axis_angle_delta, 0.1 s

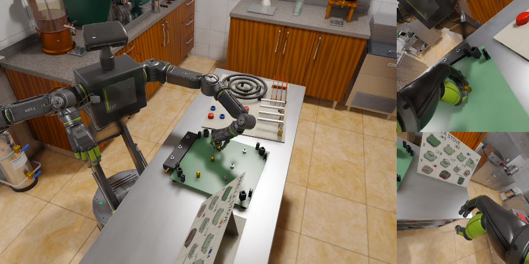R 440 -289 1165, 0 0 -100, 100 0 0, 28, tips 16 25 124, 24 69 125, 7 69 125, -10 41 66, -22 39 60. L 517 273 949, 0 -1 -100, 82 57 -1, 7, tips 17 -33 124, 25 -58 125, 6 -53 124, -10 -43 56, -22 -42 51. Base. Camera 1246 -494 1948, -57 49 -65, 63 77 3

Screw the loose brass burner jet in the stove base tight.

right position: 0.0 0.0 0.0; rotation: -0.96 0.27 -0.05 0.1; gripper: 2.8; thumb: 0.0 0.0 0.0; index: 0.0 0.0 0.0; middle: 0.0 0.1 0.0; ring: 0.0 0.0 0.0; little: 0.0 0.0 0.0
left position: -0.1 0.2 0.1; rotation: 0.01 0.01 -1.00 5.0; gripper: 0.0; thumb: 0.0 -2.2 -0.8; index: -0.4 1.5 -0.6; middle: -0.1 0.8 -0.4; ring: 0.0 0.0 0.0; little: 0.1 0.1 0.0
base: 0.0 0.0 0.0
